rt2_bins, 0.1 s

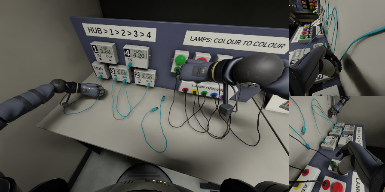R 471 -179 1059, 72 -19 -67, 26 97 0, 17, tips 15 24 124, 15 70 126, 6 43 74, -10 40 66, -22 39 60. L 586 288 853, 71 -24 -67, 32 95 0, 4, tips 15 -33 124, 16 -59 125, 7 -44 71, -10 -41 62, -21 -40 56. Base. Head 0 48. Camera 129 0 1321, 67 0 -74, 0 -100 0

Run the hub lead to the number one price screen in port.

0 128 128 128 128 128 128 208 128 128 128 128 128 128 128 128 128 128 128 128 128 128 128 131 129 142 128 128 129 255 128 128 128 128 128 128 128 128 128 128 128 127 128 128 128 128 128 128 128 128
